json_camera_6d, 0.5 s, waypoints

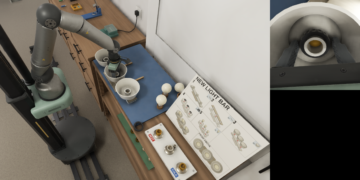R -123 -102 1224, -1 62 78, -26 75 -60, 64. Base. Camera 953, 1 -62 -78
{"arm": {"position": [-0.123, -0.102, 1.224], "rotation": [0.965, 0.211, -0.158, -0.264, 0.752, -0.604], "gripper": 0.064}, "base": [0.000, 0.000, 0.000]}

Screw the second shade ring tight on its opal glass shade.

{"arm": {"position": [-0.124, -0.101, 1.223], "rotation": [0.969, 0.198, -0.147, -0.246, 0.756, -0.606], "gripper": 0.044}, "base": [0.000, 0.000, 0.000]}
